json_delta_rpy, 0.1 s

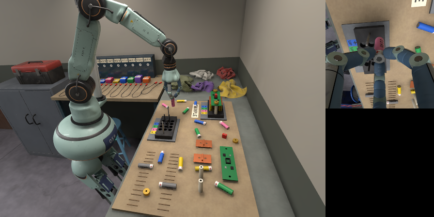R 405 140 1029, 1 1 -100, 82 -57 0, 14, tips 0 -16 146, 13 7 146, -12 7 146. Base. Camera 570 -714 1455, -22 84 -50, 97 20 -9

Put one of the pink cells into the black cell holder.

{"arm": {"position": {"x": -6.9, "y": -22.9, "z": 3.3}, "rotation": {"roll": -0.1, "pitch": -0.1, "yaw": -0.3}, "grip": 0.00}}
